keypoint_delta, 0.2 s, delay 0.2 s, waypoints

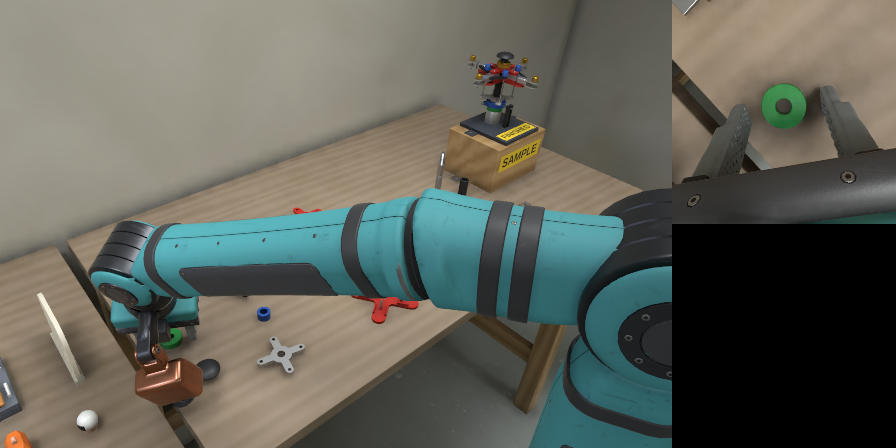R -247 631 570, -6 94 34, 98 -1 19, 58. Camera 1499, 1 59 81, 100 -2 0

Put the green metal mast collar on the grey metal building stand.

R500500500500501501500501499
